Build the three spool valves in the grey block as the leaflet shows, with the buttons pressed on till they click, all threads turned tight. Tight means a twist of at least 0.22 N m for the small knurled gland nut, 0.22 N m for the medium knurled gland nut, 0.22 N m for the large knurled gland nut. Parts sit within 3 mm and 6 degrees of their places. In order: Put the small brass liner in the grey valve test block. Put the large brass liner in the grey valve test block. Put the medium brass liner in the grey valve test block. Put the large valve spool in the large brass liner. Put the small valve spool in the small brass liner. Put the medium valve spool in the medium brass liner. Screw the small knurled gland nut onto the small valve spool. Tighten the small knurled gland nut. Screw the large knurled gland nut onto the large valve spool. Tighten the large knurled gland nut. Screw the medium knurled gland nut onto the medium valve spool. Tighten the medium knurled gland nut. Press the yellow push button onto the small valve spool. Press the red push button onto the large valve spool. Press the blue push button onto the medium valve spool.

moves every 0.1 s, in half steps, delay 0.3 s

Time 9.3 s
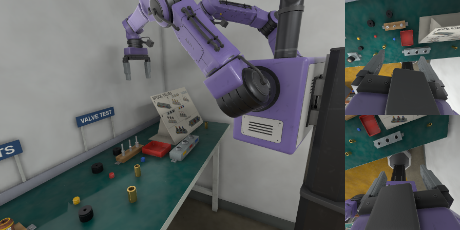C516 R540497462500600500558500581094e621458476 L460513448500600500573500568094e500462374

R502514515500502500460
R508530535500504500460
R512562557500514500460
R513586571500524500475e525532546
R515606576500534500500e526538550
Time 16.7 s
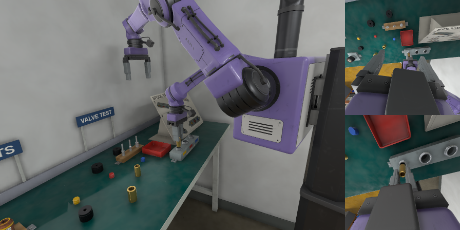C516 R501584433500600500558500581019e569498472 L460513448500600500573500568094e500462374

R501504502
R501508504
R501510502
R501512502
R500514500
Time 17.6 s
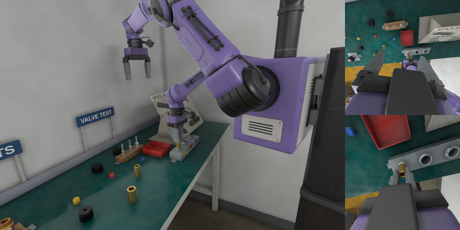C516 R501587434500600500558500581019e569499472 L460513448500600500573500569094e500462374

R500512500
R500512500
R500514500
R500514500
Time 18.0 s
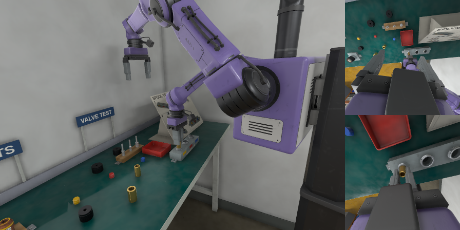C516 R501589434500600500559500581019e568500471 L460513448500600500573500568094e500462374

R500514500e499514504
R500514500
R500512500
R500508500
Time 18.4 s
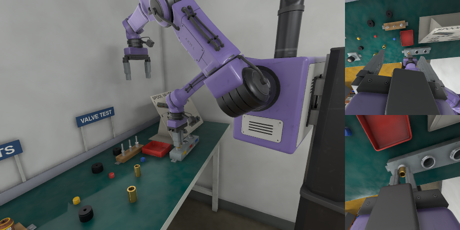C516 R501592434500600500559500581019e568501471 L460513448500600500573500568094e500462374

hold
hold
R500502500500500500512 L501506482500498500460
L500514461500496500460
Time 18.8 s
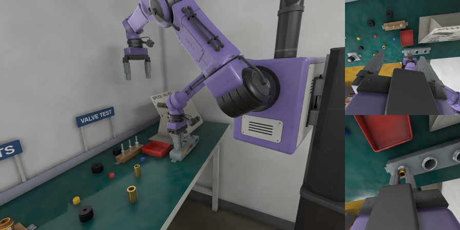C516 R501594434500600500558500581019e567503471 L460513448500600500573500569094e500462374

L500534436500490500468
R500496498 L499554417500482500500
R500480498 L501572407500472498500
R501460502 L502582403500464498500
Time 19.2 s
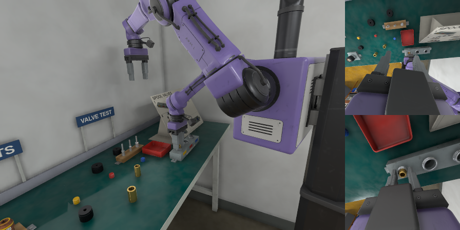C516 R501594434500600500559500581031e567503471 L460514445500600500572500569053e500461371

R510434511500496500500 L502586403500460500500e502494422
R519416523500492500500 L502586403500460500500
R533404541500488500500e551444542 L502586403500460500500
R544402555500488500500e563446551 L502584405498460500500e502506436
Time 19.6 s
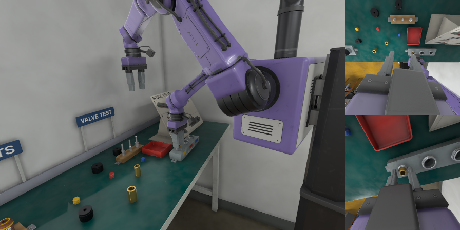C516 R501591434500600500558500581031e568501471 L460526430500600500561500579045e500458357

R547414560500490500500e565454552 L504576414498464500500e463542410
R545428557500492498500e561462545 L502566426498470500500e420598378
R542438554500492498500 L500560434500472500500e400650361
R542438554 L497562431500472500500e407696364
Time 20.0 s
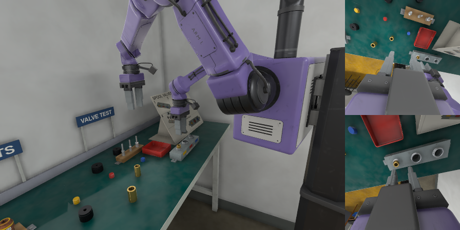C516 R506576440500600500554500584031e575492478 L460541413500600501540500592045e501458345

R548434562500494498500 L496566427500468500500
R555432568500494498500 L499570423498466500500
R558432571500492498500 L502572422498464501500e498768427
R558432573e580482533 L500574419498464501500e532736448
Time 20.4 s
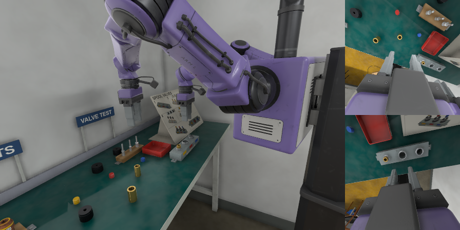C516 R513564449499600500550500587031e586486485 L460552400501600500523500597045e486480322

R561430578500494498500e585488532 L498580413500462502500e563684454
R565428583500494498500 L498586404498462501500e583624449
R571424586500492500500 L500586405496466499500
R572424589 L502582412496472499500
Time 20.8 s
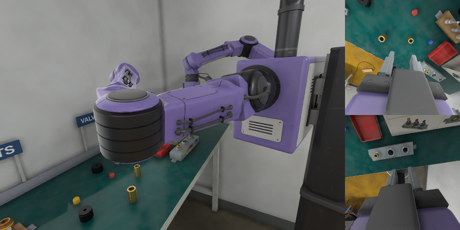C516 R523552461499600500546500589031e600480492 L460565387500600501502499600045e483526307

R570426588500494498500e586494512 L501574432496482499500
R568428588e578500510 L501562455
R565434585500496498500 L500546475
R560440580 L501532490
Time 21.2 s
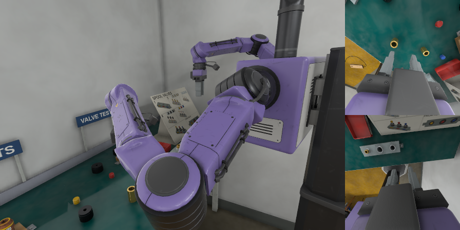C516 R535539476499600500543500590031e616479496 L460579371500600501481499598045e499546299

R549452564
R537462547 L500508500
R522478528
hold
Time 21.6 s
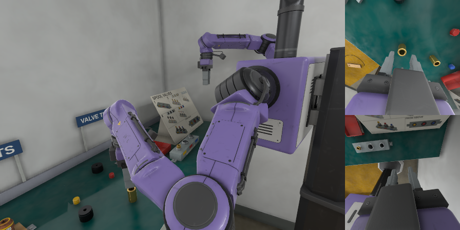C516 R546527491499600500541500591031e630479498 L460589365500600500477500597045e507554298

hold
hold
hold
L500508498e507514504
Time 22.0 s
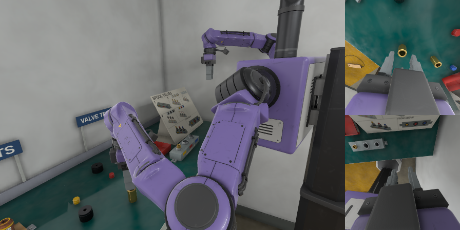C516 R551522497499600500541500591031e634478497 L460590365500600500477500597045e507554298

L499520498
L498530500
L498534500
L500530500
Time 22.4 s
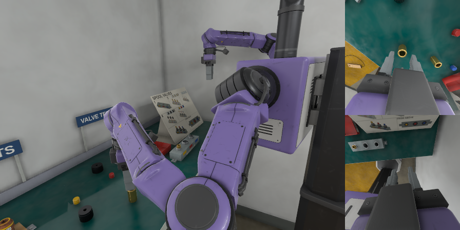C516 R551522497500600500541500591031e634478497 L460590365500600500477500597045e507554298

L500524500
hold
hold
hold
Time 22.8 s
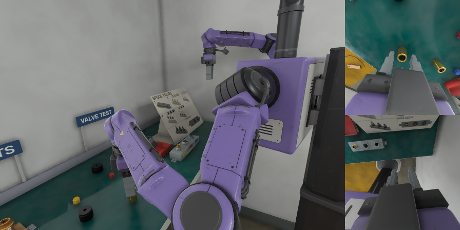C516 R551522497500600500541500591031e634478497 L460596365500600500477500597045e509558300

L500500500500500500472
hold
hold
hold
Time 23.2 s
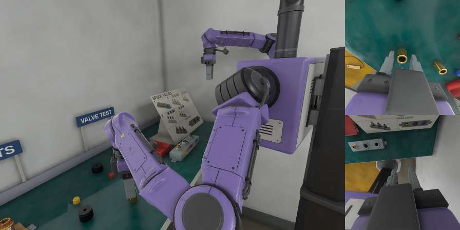C516 R551522497500600500541500591031e634478497 L460597365500600500478500597045e510559300

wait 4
L500490500
L502478500
L506454510
L515438522
L532432554
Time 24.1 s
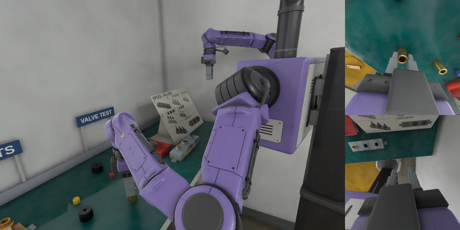C516 R551522497500600500541500591031e634478497 L460597365500600500477500597027e510559300

L551438583e422426515
L564454605e407412532
L568468613e398374544
L565478608
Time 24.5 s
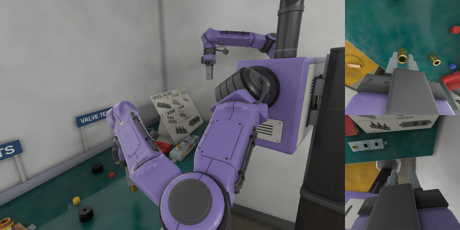C516 R551522497500600500541500591031e634478497 L462588369500600500477500597027e503551298

L559482598
L556482595502498500500
L558482602e458324630
L566482612
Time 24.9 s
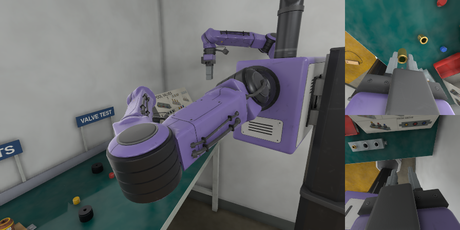C516 R551522497500600500541500591031e634478497 L473581388500600499478501597027e485529305

L572482620
L572482622e496426650
L572480622e506446644
L572480620e515462636
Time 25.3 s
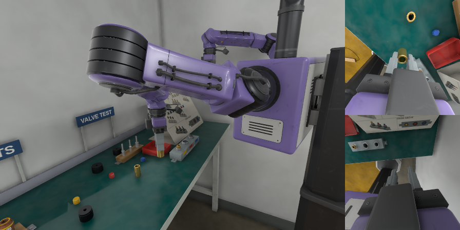C516 R551522497500600500541500591031e634478497 L484578405499600498476502597027e476495327

L572482620e524470632
L571490617e531482628
L568504614e533496622
L556522597
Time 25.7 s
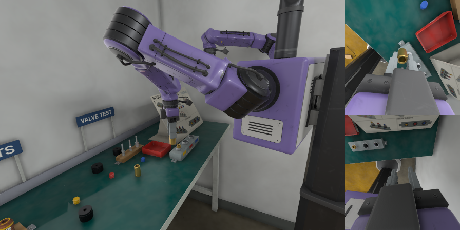C516 R551522497500600500541500591031e634478497 L496575426499600498477501597027e477483354

L539540566
L520546536
L507540514
L499528506
